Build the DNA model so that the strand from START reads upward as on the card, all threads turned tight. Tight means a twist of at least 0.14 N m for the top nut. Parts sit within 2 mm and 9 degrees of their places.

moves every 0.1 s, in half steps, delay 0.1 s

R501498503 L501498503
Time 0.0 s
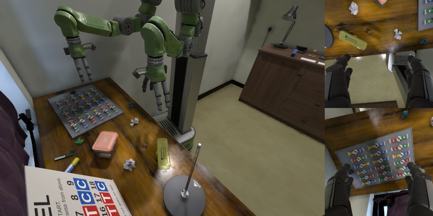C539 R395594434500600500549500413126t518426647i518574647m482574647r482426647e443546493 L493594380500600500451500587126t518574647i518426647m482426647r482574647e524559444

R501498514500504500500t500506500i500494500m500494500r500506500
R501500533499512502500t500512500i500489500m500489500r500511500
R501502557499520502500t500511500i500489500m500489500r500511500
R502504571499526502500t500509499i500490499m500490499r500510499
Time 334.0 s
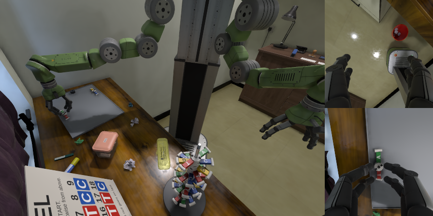C539 R366635403500600500570500571022t519481647i518519647m482520647r482481646e439561427 L617608338500600500404500528126t518574647i518426647m482426647r482574647e595574406

hold
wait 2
R504498500
R507496500
hold
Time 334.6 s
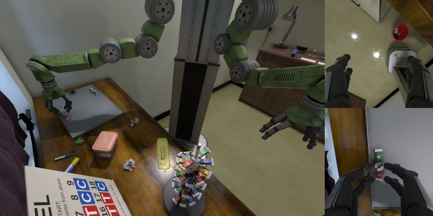C539 R366635403500600500570500571022t519481647i518519647m482520647r482481646e439561427 L617608338500600500404500528126t518574647i518426647m482426647r482574647e595574406

hold
hold
R497498505
R494500510
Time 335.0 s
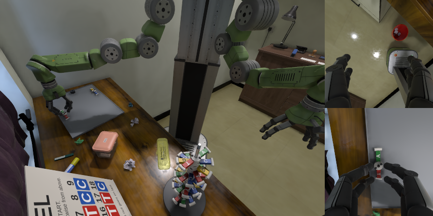C539 R367635403500600500570500571022t519481647i518519647m482520647r482481646e439561427 L617608338500600500404500528126t518574647i518426647m482426647r482574647e595574406

R495506509e496510502
R500514504
R502522501
R502526501
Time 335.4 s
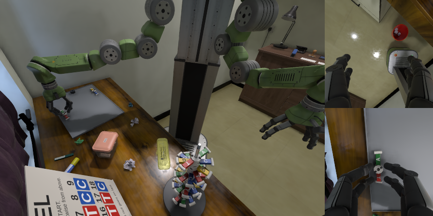C539 R366637404500600500570500571022t519481647i518519647m482520647r482481646e438563427 L617608338500600500404500528126t518574647i518426647m482426647r482574647e595574406

R503524502
R503516502
R502508501
R502502501
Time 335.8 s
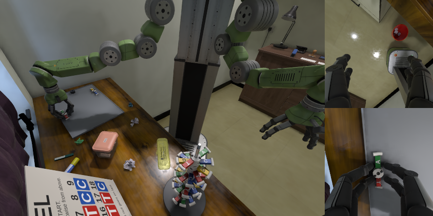C539 R366642404500600500570500571022t519481647i518519647m482520647r482481646e438564427 L617608338500600500404500528126t518574647i518426647m482426647r482574647e595574406

hold
hold
Rt500505500i500495500m500495500r500504500
hold
Rt500506500i500495500m500495500r500505500
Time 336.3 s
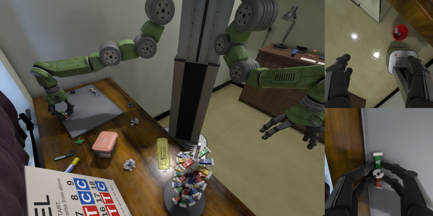C539 R366642404500600500570500571018t519483647i518517647m482518647r482482646e438565427 L617608338500600500404500528126t518574647i518426647m482426647r482574647e595574406

Rt500505500i500495500m500495500r500505500
Rt500505500i500495500m500495500r500504500
R504500500500498500500t500503500i500498500m500495500r500505500
Rt500505498i500493498m500494498r500506498
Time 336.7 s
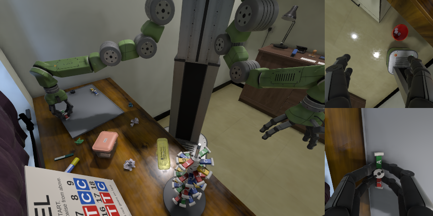C539 R366642404500600500570500571009t519488647i518513647m482513647r482487647e438565427 L617608338500600500404500528126t518574647i518426647m482426647r482574647e595574406

R502500501t500514493i500479490m500480490r500520490
R502500501t500523487i500467481m500469481r500531481
Rt500525485i500464477m500465478r500534478
R502494501t500524486m500466479r500533480
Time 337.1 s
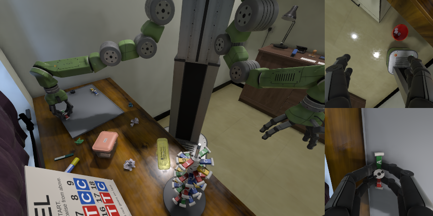C539 R366642404500600500570500572006t519490646i518512646m482511646r482489646e438565427 L617608338500600500404500528126t518574647i518426647m482426647r482574647e595574406

R502486501
R502474501
R505464499
R513456487500502500500
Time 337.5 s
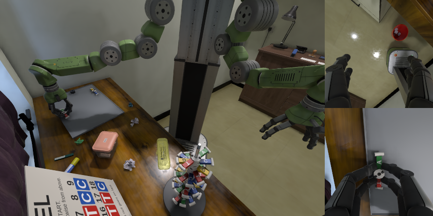C539 R366639404500600500570500572005t519490646i518512646m482511646r482489645e439564427 L617608338500600500404500528126t518574647i518426647m482426647r482574647e595574406

R525454473500504500500
R539450458500508500500
R550448448501510498500
R559446437501512498500
